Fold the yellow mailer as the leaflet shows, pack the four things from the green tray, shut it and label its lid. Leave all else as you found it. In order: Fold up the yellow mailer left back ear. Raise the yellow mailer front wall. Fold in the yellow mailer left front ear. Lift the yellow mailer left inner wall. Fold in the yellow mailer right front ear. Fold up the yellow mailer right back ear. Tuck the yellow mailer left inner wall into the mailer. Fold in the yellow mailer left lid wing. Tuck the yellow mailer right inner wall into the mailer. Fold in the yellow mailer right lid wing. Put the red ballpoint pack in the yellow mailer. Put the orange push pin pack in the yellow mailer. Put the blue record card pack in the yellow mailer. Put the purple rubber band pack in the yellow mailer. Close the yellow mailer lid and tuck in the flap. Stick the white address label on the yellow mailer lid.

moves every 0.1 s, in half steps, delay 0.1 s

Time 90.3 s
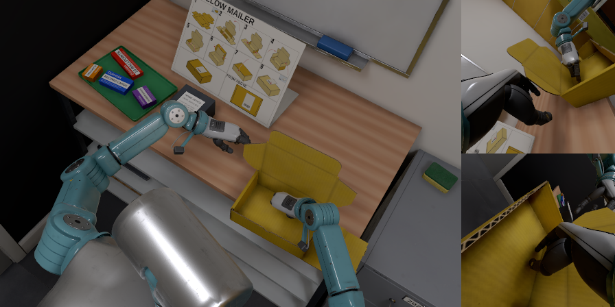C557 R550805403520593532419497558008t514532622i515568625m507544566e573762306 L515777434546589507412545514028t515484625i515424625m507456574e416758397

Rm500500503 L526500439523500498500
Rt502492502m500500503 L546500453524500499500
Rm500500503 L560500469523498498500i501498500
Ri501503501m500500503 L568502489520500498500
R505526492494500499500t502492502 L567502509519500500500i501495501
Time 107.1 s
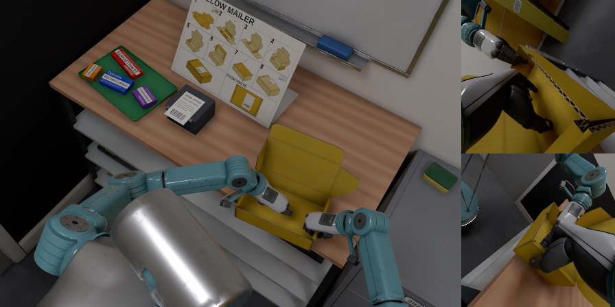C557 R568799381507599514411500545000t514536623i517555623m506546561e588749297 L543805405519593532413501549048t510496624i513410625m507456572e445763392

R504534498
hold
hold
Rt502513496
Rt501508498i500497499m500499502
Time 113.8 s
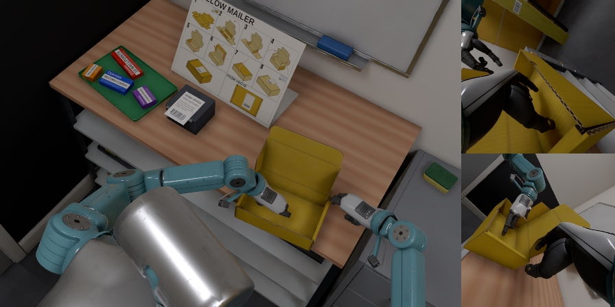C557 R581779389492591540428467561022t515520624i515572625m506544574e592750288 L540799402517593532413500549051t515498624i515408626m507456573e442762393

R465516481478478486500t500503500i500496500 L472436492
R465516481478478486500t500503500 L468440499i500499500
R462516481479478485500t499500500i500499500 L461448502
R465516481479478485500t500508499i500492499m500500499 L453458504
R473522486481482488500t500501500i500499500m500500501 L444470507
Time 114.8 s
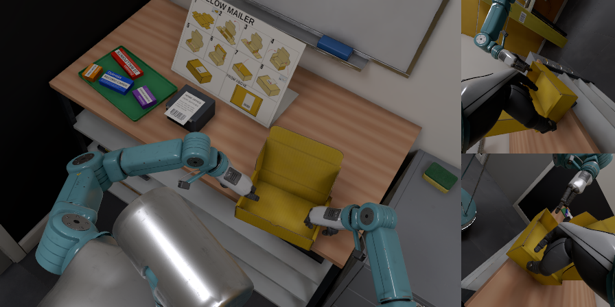C557 R569791381505599513411498545014t515526625i516567626m506544575e590746297 L514779404518593532413500549054t515500624i515406625m507456574e420755399

R499524502 L462492507
L486498503
hold
hold
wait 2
R499500497 L501502498
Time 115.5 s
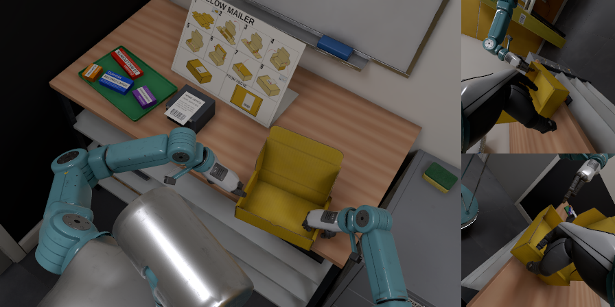C557 R569796381506599512411500545015t515525624i516568626m506544575e589748297 L507778405517593531413500549054t515500624i515406625m507456574e412753399

L499500497
L499500497
hold
R500500500
hold
Rt500505500i500494500
hold
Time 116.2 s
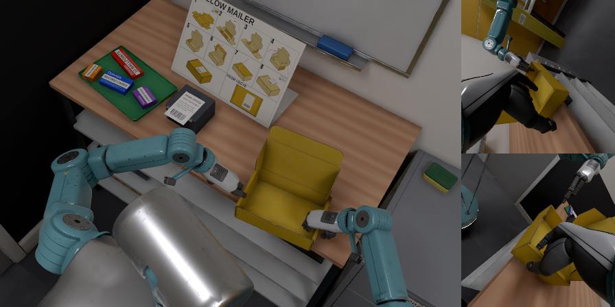C557 R569796381506599512411500545015t515525624i516568626m506544575e589748297 L507778405517593531413500549054t515500624i515406625m507456574e412753399

Rt500505500i500493499
Rt500505500i500493500
Rt500504500
Rt500504500
Rt500505500i500498499
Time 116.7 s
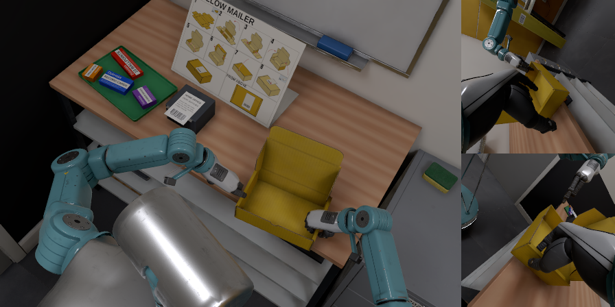C557 R569796381506599512411500545002t515533624i516558626m506544575e589748297 L507778405517593531413500549054t515500624i515406625m507456574e412753399

Rt500504499i501493498m500500499
Rt501509497i502488496m500500497
Rt501510496i502486495
Rt501509497i502490497m500500497
Rt501508497m500500497
Rt501509497m500500497
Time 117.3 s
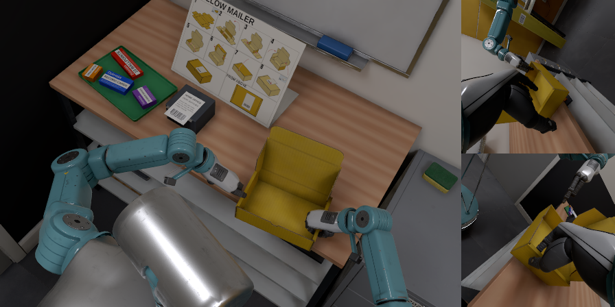C557 R569796381506599512411500545000t516535624i516555626m506544571e589748297 L507778405517593531413500549054t515500624i515406625m507456574e412753399

Rt500508498i501492497m500500497
Rt500507498m500500497
R493500512500502500500i501493497m500500497 L488500511498494499500
R478500531500504500500t500507498i501494498m500500497 L464500532496486500500
R466498547501506498500t501508498m500500497 L447500547494482499500
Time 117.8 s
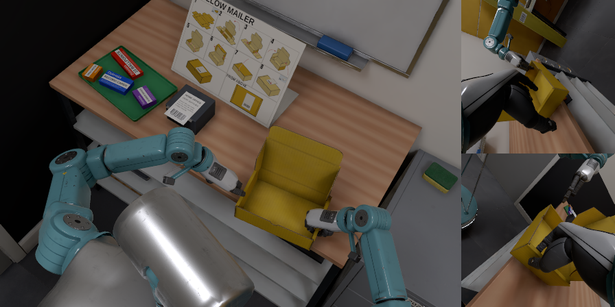C557 R568796383506599512411500546000t516534624i516554625m507544566e589748298 L505778407517594531411500546054t515500624i515406625m507456574e411753399

R463498552501506498500t501510497i501491497 L444500552494480499500
R464500553500506500500m500501498 L444500552496480500500
R465500552500506500500 L442500551496480500500
R465500552500506500500 L442500551494480499500
R464500550t501508497i502492497 L444500552494480499500
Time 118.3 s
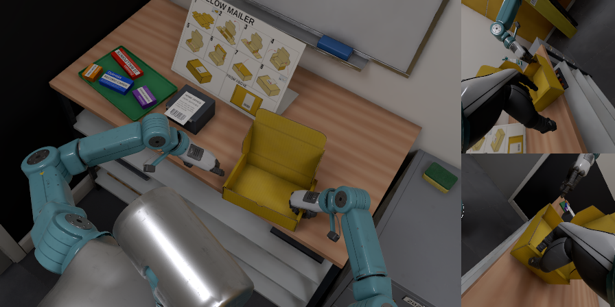C557 R558796397507599512414500550000t515535624i516554625m507545563e582748310 L490778421512595529404503529054t515500624i515406625m507456574e396747396

R464500550500504500500t501508498i501492498e466484547 L445500550495480497500
R465498552501506498500i501493498 L445500550497480498500
R465498552501506498500t501510497i501491497 L443500549496480500500
R464500550500506500500t501508498i501493498 L442500551494480499500
R465500552502506501500t501506498i501495498 L444500552494480499500
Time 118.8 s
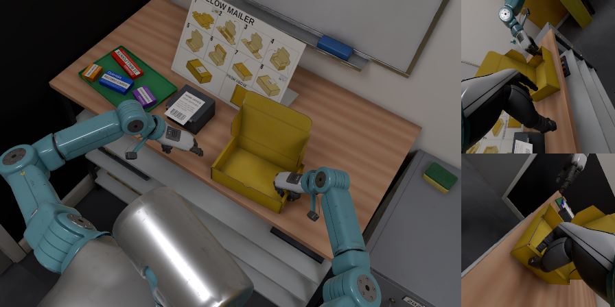C557 R548796410508599511416500554000t515534624i516554626m507545563e571744323 L474778434509596526401506510054t515500624i515406625m507456574e385741393

R465500552502506501500t501505499i501497499m500500502 L444500552494480499500
R473500540500504500500t500504499m500499503 L457500539496484500500
R486500519501502498500i500498499m500499504 L478500520
Rt500504499m500499503
R503500499m500500503 L501500498
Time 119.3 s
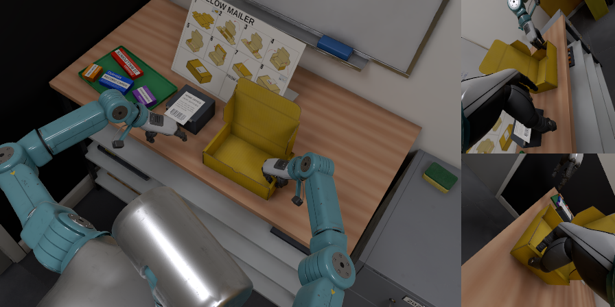C557 R542796420508599511418500557001t515534624i516555626m507544567e558740333 L464778444507597523400508497054t515500624i515406625m507456574e381736391

Rt501506498i501495498
Rt500503499i500497499m499500500
Rt500499500i500500501m500500499e504490500
Ri500501500
Rt500498500i500502499
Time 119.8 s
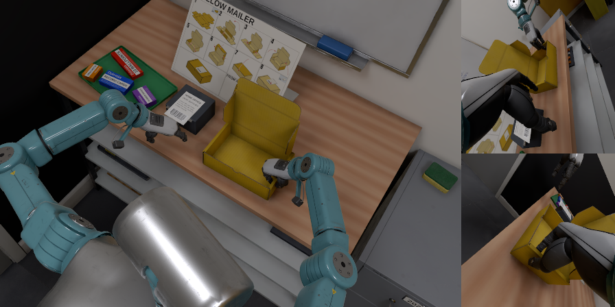C557 R542795420508599512418500557002t515533624i516556626m506544568e559739333 L464778443506597523400507497054t515500624i515406625m507456574e381736391

Rt500498500i500502499
Rt500497500i499503500
Rt500492500i499510500m500500502
Rt500488500i499515500m500499503
Rt500486500i500516500m500499504
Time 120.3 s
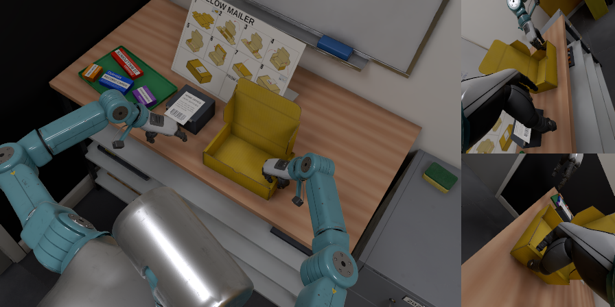C557 R542795420508599512418500557011t515527624i515563625m507544569e559739333 L464778443506597523400507497054t515500624i515406625m507456574e381736391

Rt500492500i500511500m500499503
Rm500500503
hold
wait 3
R501500498
R501492498
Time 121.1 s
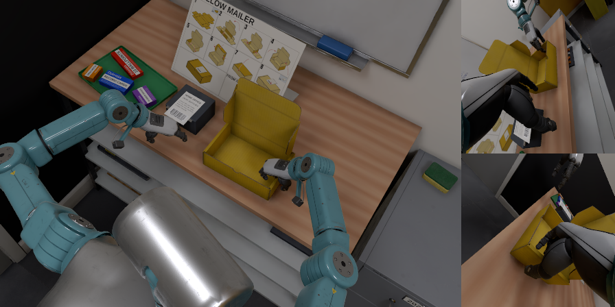C557 R542796420508599512418500557028t515517624i515577625m507543574e559739333 L464778443506597523400507497054t515500624i515406625m507456574e381736391

R500480496
R506462487499502502500e535486486
R517448473498504503500e559486471
R534454453497508505500e575496452
R550476432496512510500e580516432
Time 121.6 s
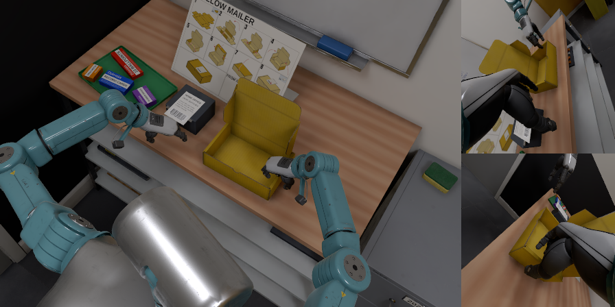C557 R544788417507599511419499559028t515517624i515577625m507543574e567737329 L464778443507597523400507497054t515500624i515406625m507456574e381736391

R561488420494516513500
R565492418494516513500
R564494420494516513500
R564494420494514513500
R566494421495514511500
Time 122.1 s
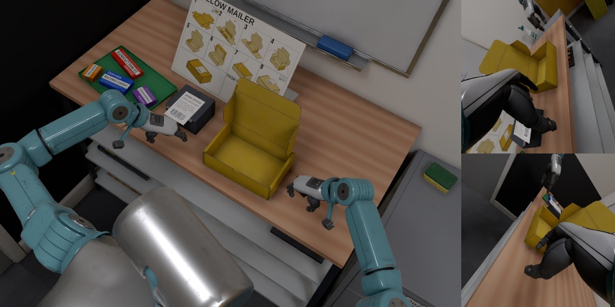C557 R559784396499600507428494570028t515517624i515577625m507543574e586741308 L464778443507597523400507497054t515500624i515406625m507456574e381736391

R564494420494516510500
R565494418493516512500
R564494420494516513500e529490416
R564494420494516513500e523486418
R564494420493514512500e518486422
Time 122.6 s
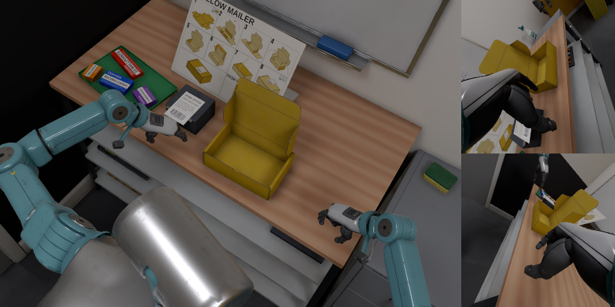C557 R576782374488599503440491580028t515517624i515577625m507543574e597741285 L464778443507597523400507497054t515500624i515406625m507456574e381736391

R564494420494514510500e513484423
R567494419495516511500
R565494418494516513500
R565494418494516513500
R550496439495512508500
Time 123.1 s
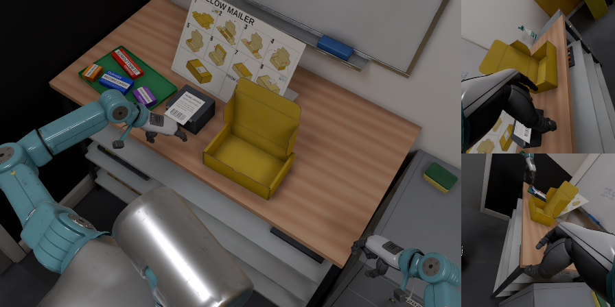C557 R594780352478597501454489588028t515517624i515577625m507543574e600736264 L464778443507597523400507497054t515500624i515406625m507456574e381736391

R524498470
hold
hold
hold
B501502500
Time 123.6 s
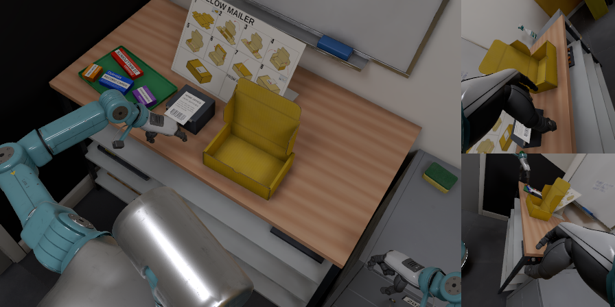C557 R600779344474597500459489591028t515517624i515577625m507543574e600734257 L464778443506597523400507497054t515500624i515406625m507456574e381736391

B505510500
B511522500
B517533499
B522541499
B525547500
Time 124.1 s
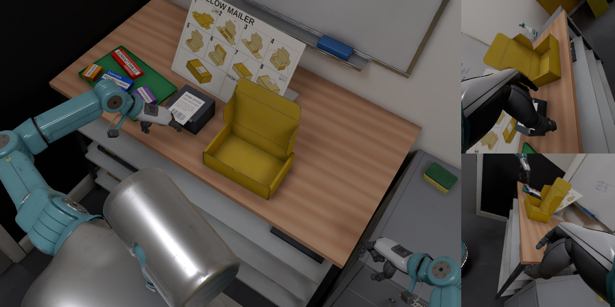C557 R593779357474597500459489591028t515517624i515577625m507543574e592734271 L457778457506597523400507497054t515500624i515406625m507456574e373736405

B527552500
B528555499
B528554499
B527551499
B524546499
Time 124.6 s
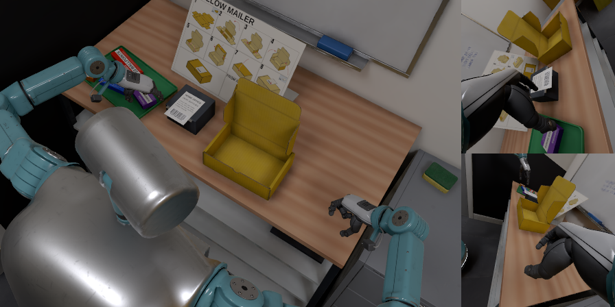C557 R578779384474597500459489591028t515517624i515577625m507543574e579734294 L442778484507597523400507498054t515500624i515406625m507456574e361736429

B520540500
B516531500
B510520500
B505509500
R502500497
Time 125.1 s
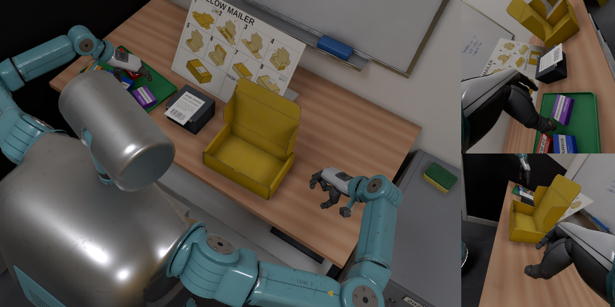C557 R569779401474597499459490591028t515517624i515577625m507543574e569734314 L433778502507597523400507498054t515500624i515406625m507456574e350736449

hold
hold
hold
hold
Lt500501500i501499500m500500501
Lt500504500i502496500m499498515
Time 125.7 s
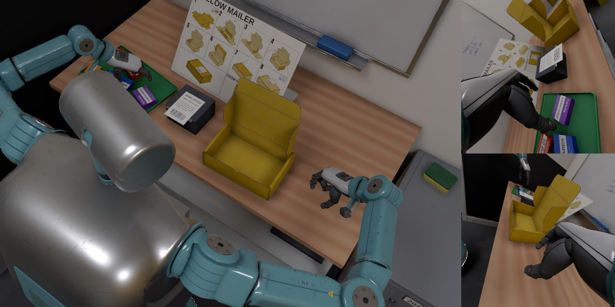C557 R569779401474597500459489591028t515517624i515577625m507543574e568734315 L433778501507597523400507498054t515500624i515406625m507456574e350736449

Lt500508500i504492500m498483538
Lt500510499i505491499m498451546
Li504493499m499443532
Lt500504499m500461511
Lm500480501
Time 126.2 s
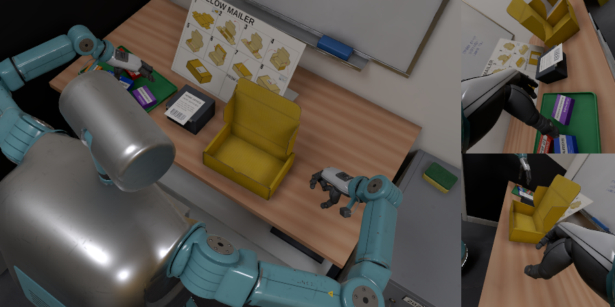C557 R569779401474597500459489591028t515517624i515577625m507543574e568734315 L433778501507597523400507498091t515511623i520396624m504414625e350736449

hold
Lt500499500i500501500m500501499
L494504520496490500500t500494501i500507501m500509499
L485510550491476499500t500489501i500512501m500511500
L480514566488468500500t500485501i500514501m500513500
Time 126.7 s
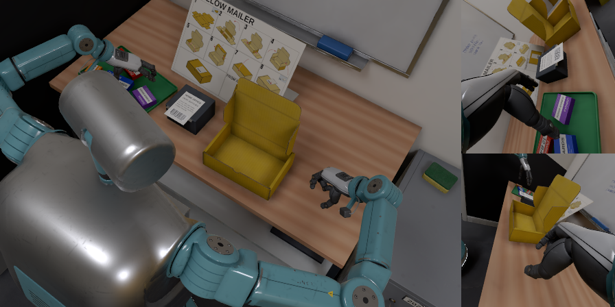C557 R569779401474597500459489591028t515517624i515577625m507543574e568734315 L433778503506597522400507495096t515510623i521397625m504400625e351737449

L478514569488466500500t500487500i500513500m500512500
L478514569488468500500t500491500i500506500m500501500
L479516567488468500500t500486500i500509500m500505500
L479516567488466500500t500496500i500503500m500504500
L478514569488466500500t500490500i500506500
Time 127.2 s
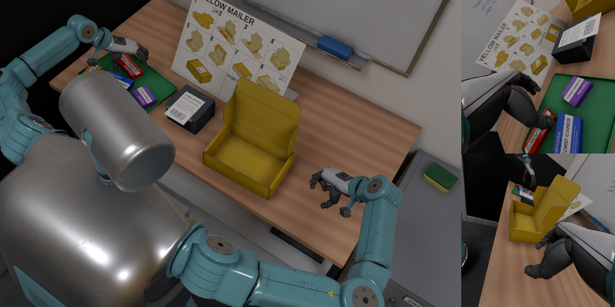C557 R569779401474597500459489591028t515517624i515577625m507543574e568734315 L427782521502599511407506465062t515491624i521415625m504412625e359741454

L478514569488466500500t500502500i500499500
L478514569488468500500t500503500i500499500
L478532566493476500500
L479554564497488501500
L486550545
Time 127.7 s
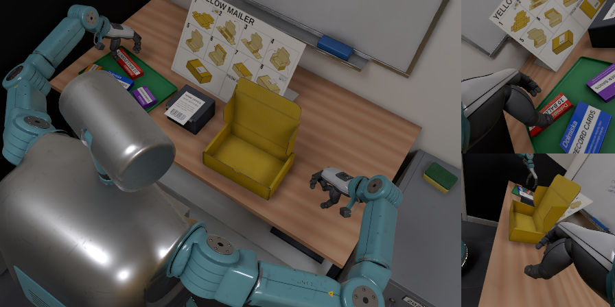C557 R569779401474597500459489591028t515517624i515577625m507543574e568734315 L421787539501600500421501439057t515489624i521417625m504416625e373742460

hold
hold
hold
L497522501
L494542501
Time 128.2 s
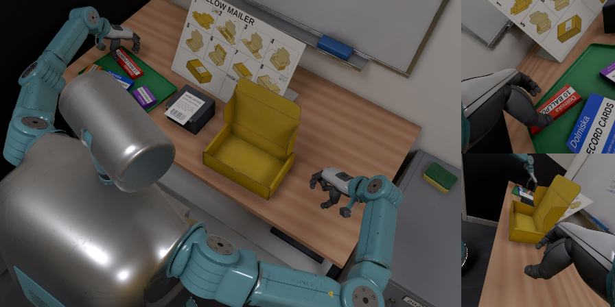C557 R569779401474597500459489591028t515517624i515577625m507543574e568734315 L419794544500600500422500438058t515489624i521417625m504416625e381741463

L497544501
L499536502
L500522500
hold
hold
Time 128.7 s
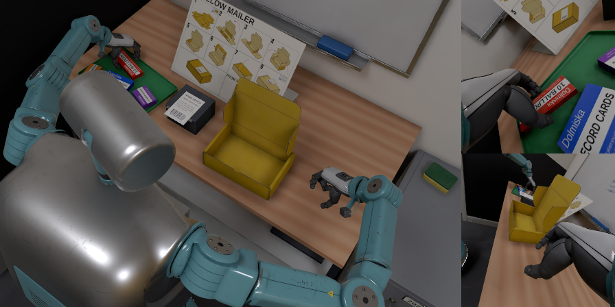C557 R569779401474597500459489591028t515517624i515577625m507543574e568734315 L418803544501600500422501438058t515489624i521417625m504416625e385743463

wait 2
Lt500497500i500503500m500503500
Lt500491500i500508500m500508500
Lt500497500i500505500m500505500
Lt500495500m500501500
Lt500491499i500505499m500502499
